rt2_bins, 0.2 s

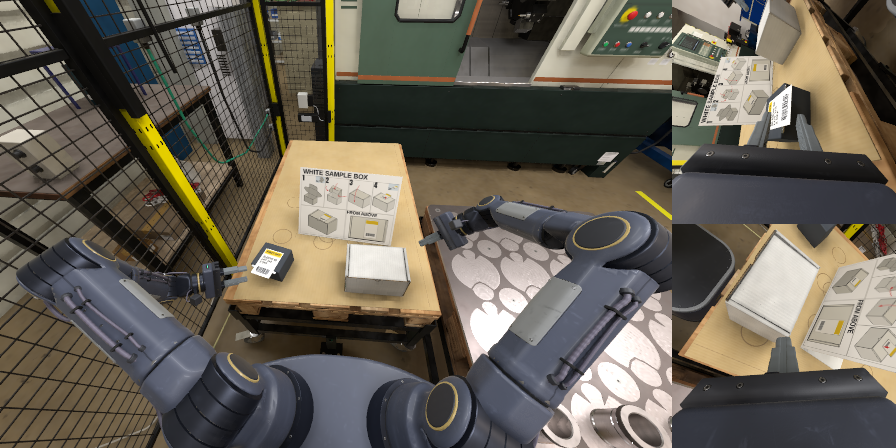R 537 -250 341, 5 63 -78, 79 45 42, 0. L 416 366 246, 48 -82 -32, -41 11 -90, 36. Base. Head 5 48. Camera 51 7 952, 66 6 -75, 9 -100 0

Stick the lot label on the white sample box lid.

0 129 128 128 128 128 128 248 128 127 127 128 128 128 172 128 128 128 128 128
